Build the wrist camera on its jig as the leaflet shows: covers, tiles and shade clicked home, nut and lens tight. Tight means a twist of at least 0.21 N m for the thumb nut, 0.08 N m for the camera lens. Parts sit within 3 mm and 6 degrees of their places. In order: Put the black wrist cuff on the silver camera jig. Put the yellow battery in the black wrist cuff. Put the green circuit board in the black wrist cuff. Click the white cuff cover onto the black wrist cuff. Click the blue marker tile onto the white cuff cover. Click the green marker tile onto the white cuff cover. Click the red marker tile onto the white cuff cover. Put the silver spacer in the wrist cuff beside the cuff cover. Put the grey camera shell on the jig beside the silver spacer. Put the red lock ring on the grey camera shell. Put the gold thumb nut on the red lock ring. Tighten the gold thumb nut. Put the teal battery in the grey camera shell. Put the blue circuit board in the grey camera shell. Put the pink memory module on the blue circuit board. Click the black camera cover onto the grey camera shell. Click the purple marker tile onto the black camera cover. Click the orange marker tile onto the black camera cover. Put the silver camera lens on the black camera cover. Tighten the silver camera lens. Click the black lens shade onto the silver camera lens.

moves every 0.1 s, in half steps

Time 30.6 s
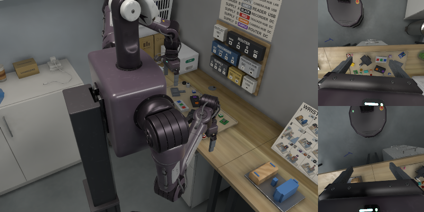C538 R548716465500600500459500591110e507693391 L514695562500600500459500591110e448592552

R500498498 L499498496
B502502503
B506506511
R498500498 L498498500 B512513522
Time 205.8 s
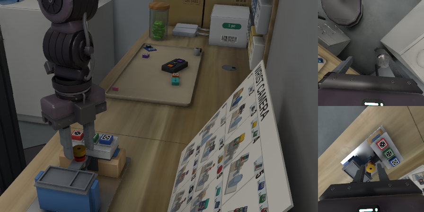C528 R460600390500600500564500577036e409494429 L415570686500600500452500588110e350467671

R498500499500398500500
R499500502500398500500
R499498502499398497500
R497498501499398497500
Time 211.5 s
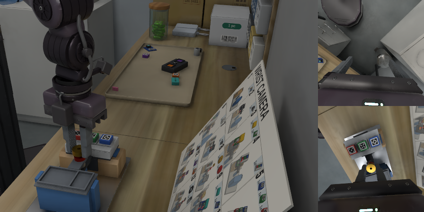C528 R460600390500600500589500455027e405506430 L415571686500600500452500588110e350467671

hold
hold
R500498500500498500514
R498498499500500500509
R497498501
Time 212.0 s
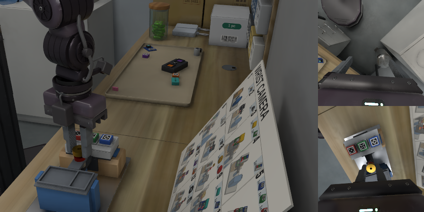C528 R460600390500600500590500456027e405507430 L415570686500600500452500588110e350467671

hold
hold
hold
hold
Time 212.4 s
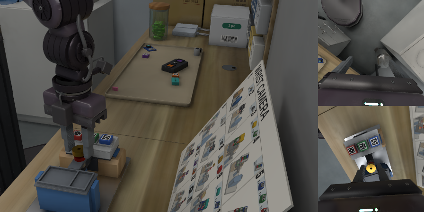C528 R460600390500600500589500455036e404507430 L415571686500600500452500588110e350467671

hold
R497500501500492500500
R499500502500478500500
R499498502501452498500
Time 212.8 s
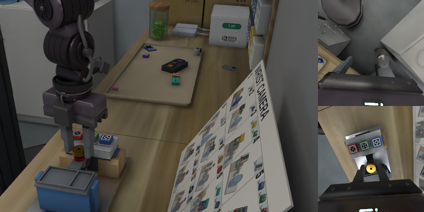C528 R460600390500600500594500467036e405506430 L415570686500600500452500588110e350467671

R499498502501422498500
R497498501498404499500
R498498499498398499500
R497498501500396500500
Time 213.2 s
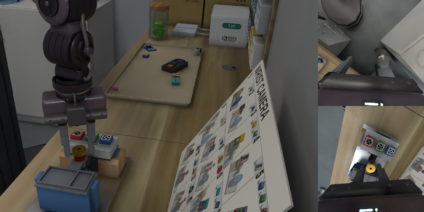C528 R460600390500600500593500537036e406499429 L415571686500600500452500588110e350467671

R497500501500396500500
R497500501500396500500
R499498502500398500500e512472496
R497498501501398498500
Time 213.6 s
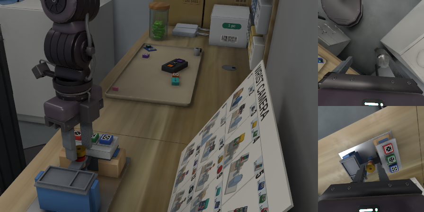C528 R460600390500600500539500592036e410492428 L415571686500600500452500588110e350467671

R498498499501396498500
R497498501498396499500
R499498502498398499500
R497498501500398500500
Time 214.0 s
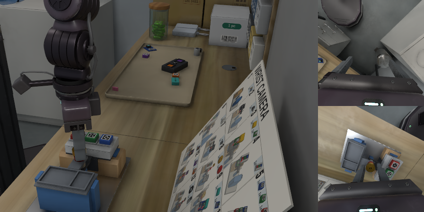C528 R460600390500600500463500593036e414485429 L415570686500600500452500588110e350467671

R498498499500396500500
R497500501499396497500
R497500501499398497500e519478504
R497498501500398500500
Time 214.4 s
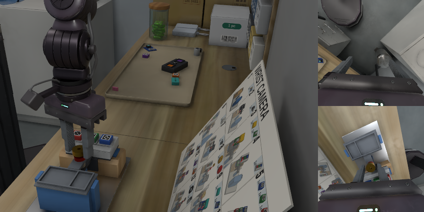C528 R460600390500600501408500539036e420479430 L415570686500600500452500588110e350467671

R500498500500396500500
R497498501498398499500
R497498501499398497500
R497498501501398498500e524486507
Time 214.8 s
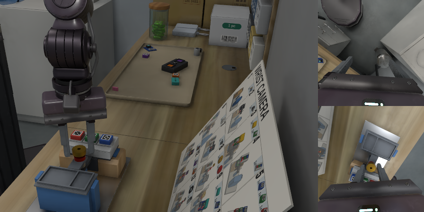C528 R460600390500600500404500472036e427474431 L415571686500600500452500588110e350467671

R498498499500396500500
R500500500498396499500
R497500501499398497500
R499498502501398498500
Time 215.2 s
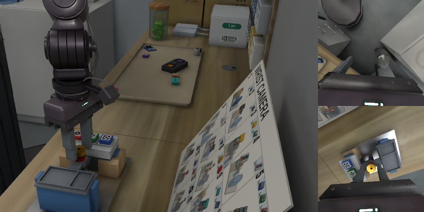C528 R460600390500600500461500408036e433471433 L415570686500600500452500588110e350467671

R497498501500396500500
R497498501500420500500e517496507
R497498501500462500500
R497498501
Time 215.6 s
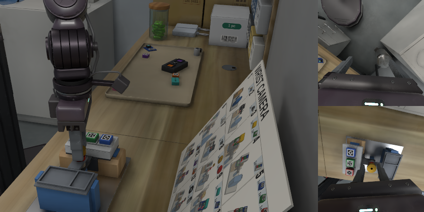C528 R460600390500600500507500400036e437471435 L415570686500600500452500588110e350467671

hold
R497500501501502498464
hold
hold
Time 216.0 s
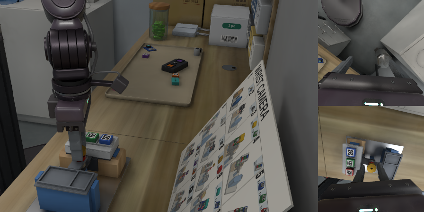C528 R460600390500600501507501400036e437471435 L415570686500600500452500588110e350467671

hold
hold
R499498502
R499498502500524500500
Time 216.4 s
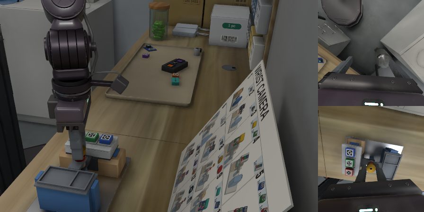C528 R460600390500600501504501400027e437471435 L415570686500600500452500588110e350467671

R499498502499566502500
R499498502500596500500
R499500502500606500500
R499500502500606500500
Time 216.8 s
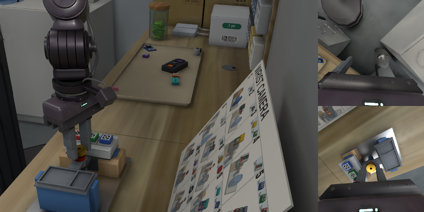C528 R460600390500600500438500422027e432472433 L415570686500600500452500588110e350467671

R499500502500606500500e466514489
R499500502500606500500
R499500502500606500500
R499500502500606500500
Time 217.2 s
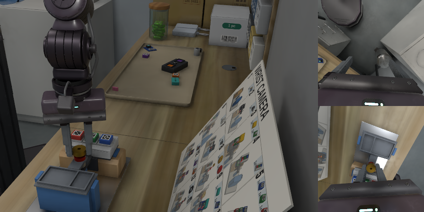C528 R460601390500600500400500491027e426475431 L415571686500600500452500588110e350467671

R499498502500606500500
R499498502502606501500e469526493
R499500502502606501500
R497500501500606500500
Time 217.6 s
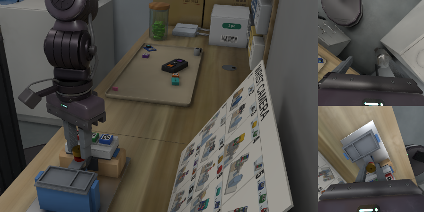C528 R460601390500600500424500565027e419480429 L415570686500600500452500588110e350467671

R497498501500606500500
R499498502500606500500
R499498502501606498500e475536497
R499498502501604498500
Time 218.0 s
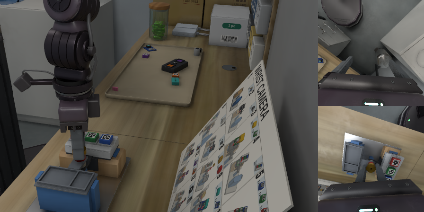C528 R460601390500600500494500600027e413486429 L415570686500600500452500588110e350467671

R499498502501606498500
R497498501502606501500
R497498501502606501500
R499498502501606498500
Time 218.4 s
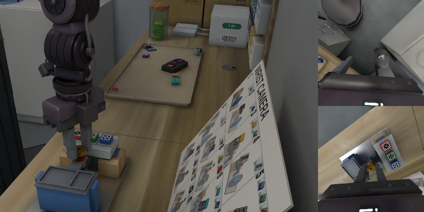C528 R460601390500600500568500573027e409494429 L415570686500600500452500588110e350467671

R499498502501606498500e481540504
R497498501500606500500
R499498502500606500500
R497498501501606498500
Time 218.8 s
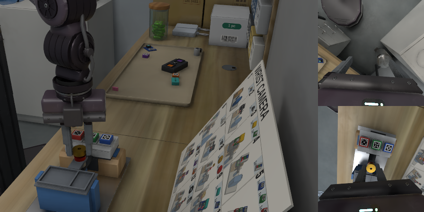C528 R460601390500600500600500501027e406502429 L415570686500600500452500588110e350467671

R497498501501606498500
R499498502500582500500
R499498502500538500500
hold
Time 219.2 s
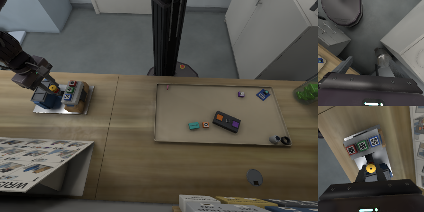C565 R392628331500600500470500404027e424534392 L677598423500600500579500561110e653495484

hold
R500498503500500500515
R500498503500500500509
hold
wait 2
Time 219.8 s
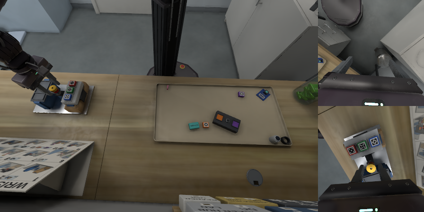C565 R393628331500600500470500404042e424534392 L678598423500600500579500561110e653495484

hold
R500498503500498500500
R501498501500486500500
R500498500500468500500
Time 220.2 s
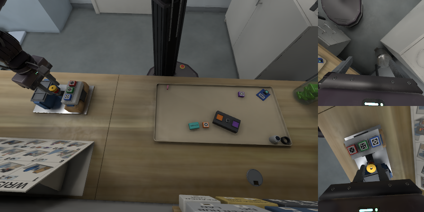C565 R393628331500600500475500403036e423534392 L677598423500600500579500561110e653495484

R500500500499438499500
R500500503499410499500
R500498503500398500500e498476493
R501498501500396500500
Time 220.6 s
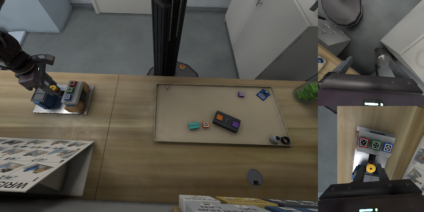C565 R393628331500600500535500406036e423529391 L677598423500600500579500561110e653495484

R501498501500398500500
R500498503499398501500
R500498503499398501500
R500500503500396500500
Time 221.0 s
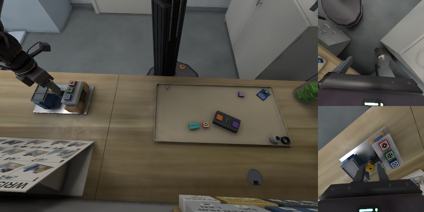C565 R393628331500600500591500458036e423521388 L678598423500600500579500561110e653495484

R500500503500396500500
R500498500499398499500
R500498503499398499500
R500498503499398501500
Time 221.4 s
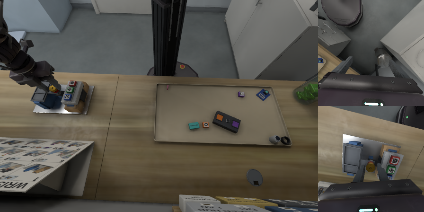C565 R393628331501600500594499534036e423514383 L677598423500600500579500561110e653495484

R500498503499398501500e505476480
R499498501500396500500
R499498501500396500500
R500498503497398500500
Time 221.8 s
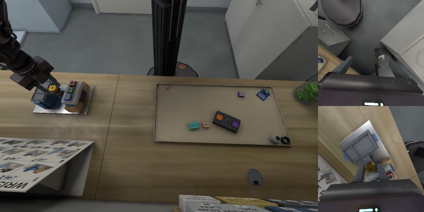C565 R392628331500600501542499591036e425508377 L677598423500600500579500561110e653495484

R501500501497398500500
R500498503499398501500
R500498503500396500500
R500498503500396500500e511486474
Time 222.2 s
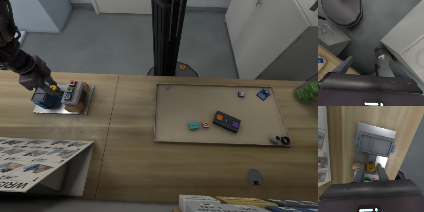C565 R393628331500600500465500594036e428503371 L678598423500600500579500561110e653495484

R500498500500398500500
R500500500497398500500
R500500503499398499500
R500498503500398500500
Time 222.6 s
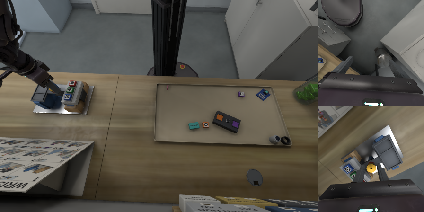C565 R393628331501600500409500542036e431500365 L677598423500600500579500561110e653495484

R500498503499398501500
R500498503497404500500e510494481
R500498503499440499500
R499498504500480500500
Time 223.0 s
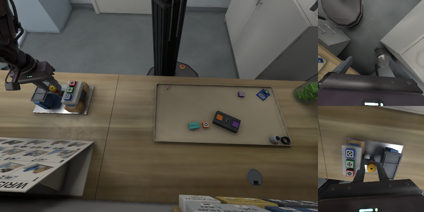C565 R393628331500600500402500479036e433498361 L678598423500600500579500561110e653495484

hold
R500500503500500500464
hold
hold
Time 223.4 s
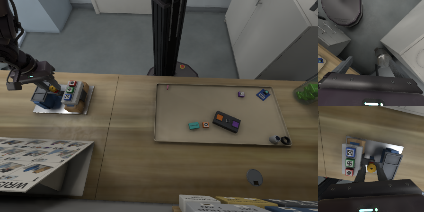C565 R392628331500600500403500477026e433498361 L677598423500600500579500561110e653495484

hold
hold
hold
R503498503500508500500
R501498501500546500500
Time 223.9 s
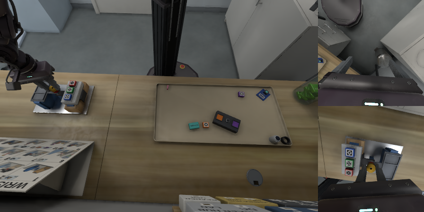C565 R392628331500600500402500480025e433498361 L677598423500600500579500561110e653495484

R501498501500586500500
R501500501500602500500
R501500501500606500500
R501500501501608499500e484516534
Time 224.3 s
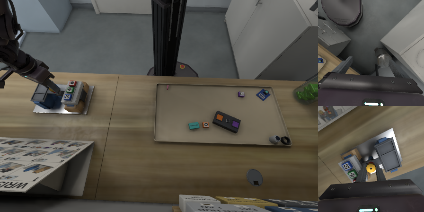C565 R392628331500600500412500548025e430500366 L677598423500600500579500561110e653495484

R501500501501608499500
R503498503500606500500
R503498503500606500500
R501500501501606499500
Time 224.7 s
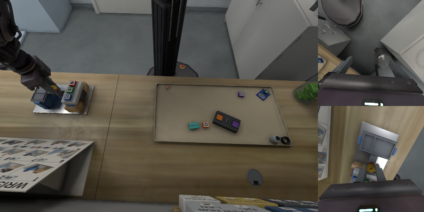C565 R392628331500600500475500597025e427503373 L677598423500600500579500561110e653495484

R501500501501606499500
R503498503501606499500e488528530
R502498504501606499500
R502500504500606497500
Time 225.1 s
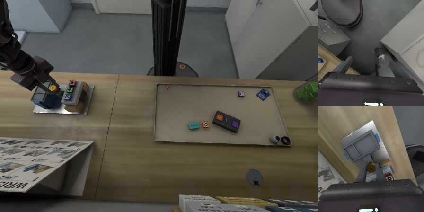C565 R392629331500600500552500585025e425509379 L677598423500600500579500561110e653495484

R502498504499606499500
R503498503501606499500
R501498501501606499500
R501498501500606497500
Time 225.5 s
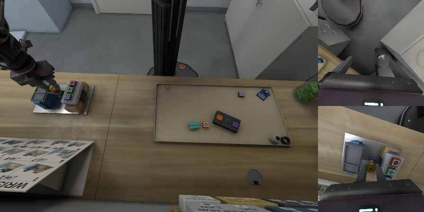C565 R392629331500600500595500531025e423515384 L677598423500600500579500561110e653495484

R501498501500606497500e495542523
R503498503500606500500
R503498503499606499500
R501498501500604497500
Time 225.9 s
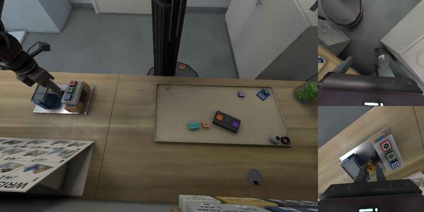C565 R392629331499600500583501444025e423523389 L677598423500600500579500561110e653495484

R501498501500606497500
R501498501499606499500
R503498503499606499500
R501498501499606499500
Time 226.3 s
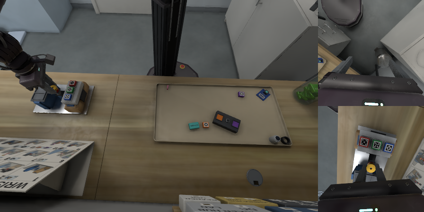C565 R392629331500600500517500401025e423531391 L677598423500600500579500561110e653495484

R501498501499598499500
R501498501499562499500
hold
hold
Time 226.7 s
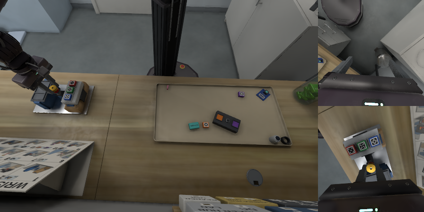C565 R392629331500600500470500405025e424535392 L677598423500600500579500561110e653495484

R501496501500500500500
hold
hold
R501498501499498499514
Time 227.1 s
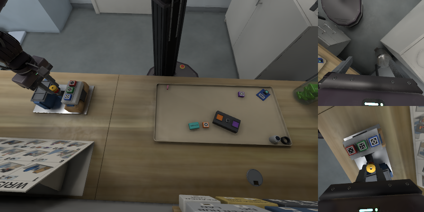C565 R392629331500600500470500405025e424535392 L677598423500600500579500561110e653495484

R501498501499498499511
hold
hold
hold
